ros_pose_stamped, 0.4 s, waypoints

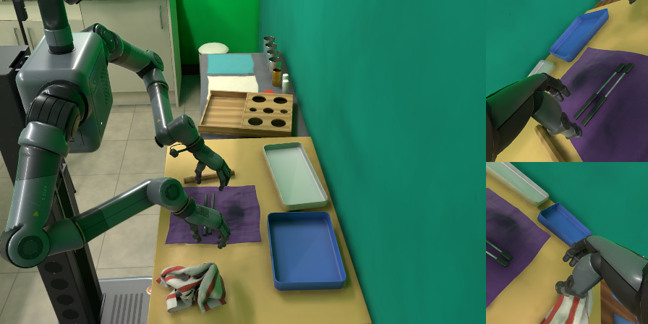R 411 -238 108, 1 -1 -100, 100 -1 1, 44, tips 17 16 123, 26 77 125, 6 77 125, -15 77 121. L 421 55 71, -4 1 -100, -94 34 4, 66, tips 17 -4 125, 27 -87 125, 6 -86 125, -16 -87 121. Base. Camera 425 -1170 1077, 7 80 -60, 100 -8 1
right_pose: {position: {x: 0.4107, y: -0.2381, z: 0.1084}, orientation: {x: 0.712, y: 0.702, z: 0.000, w: 0.004}}
right_gripper: {position: 0.0441}
right_thumb: {thumb_x: 0.0167, thumb_y: 0.0163, thumb_z: 0.1232}
right_index: {index_x: 0.0263, index_y: 0.0771, index_z: 0.1246}
right_middle: {middle_x: 0.0056, middle_y: 0.0767, middle_z: 0.1246}
right_ring: {ring_x: -0.0153, ring_y: 0.0772, ring_z: 0.1212}
left_pose: {position: {x: 0.4212, y: 0.0547, z: 0.0707}, orientation: {x: 0.575, y: -0.818, z: -0.017, w: 0.013}}
left_gripper: {position: 0.0662}
left_thumb: {thumb_x: 0.0169, thumb_y: -0.0035, thumb_z: 0.1248}
left_index: {index_x: 0.0272, index_y: -0.0865, index_z: 0.1246}
left_middle: {middle_x: 0.0056, middle_y: -0.0860, middle_z: 0.1245}
left_ring: {ring_x: -0.0161, ring_y: -0.0865, ring_z: 0.1210}
base: {forward: 0.0000, left: 0.0000, turn_left: 0.000}

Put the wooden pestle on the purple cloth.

right_pose: {position: {x: 0.4108, y: -0.2382, z: 0.1082}, orientation: {x: 0.712, y: 0.702, z: 0.000, w: 0.004}}
right_gripper: {position: 0.0442}
right_thumb: {thumb_x: 0.0170, thumb_y: 0.0158, thumb_z: 0.1236}
right_index: {index_x: 0.0263, index_y: 0.0764, index_z: 0.1248}
right_middle: {middle_x: 0.0056, middle_y: 0.0766, middle_z: 0.1247}
right_ring: {ring_x: -0.0156, ring_y: 0.0770, ring_z: 0.1212}
left_pose: {position: {x: 0.4212, y: 0.0954, z: 0.0748}, orientation: {x: 0.380, y: -0.925, z: -0.011, w: 0.009}}
left_gripper: {position: 0.0600}
left_thumb: {thumb_x: 0.0169, thumb_y: -0.0068, thumb_z: 0.1238}
left_index: {index_x: 0.0270, index_y: -0.0827, index_z: 0.1247}
left_middle: {middle_x: 0.0056, middle_y: -0.0834, middle_z: 0.1245}
left_ring: {ring_x: -0.0163, ring_y: -0.0839, ring_z: 0.1210}
